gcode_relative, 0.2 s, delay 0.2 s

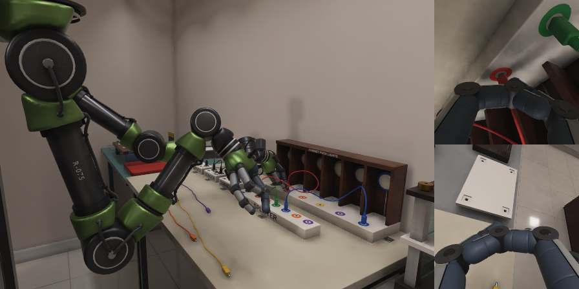R 444 -390 176, -9 -81 -57, -91 -17 39, 0, tips 0 -11 146, 12 -22 97, -12 24 147. L 851 -24 44, 53 -25 -81, 78 53 34, 0, tips 0 9 144, 12 21 97, -12 -11 143. Base. Camera 82 -842 419, 48 85 -19, 87 -49 0

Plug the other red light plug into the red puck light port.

T1 G91 G1 X-0.1 Y-0.8 Z-0.3 A0.0 B0.0 C0.0 S0.3
T2 G91 G1 X1.7 Y0.4 Z0.2 A-0.3 B-0.2 C-6.9 S0.0
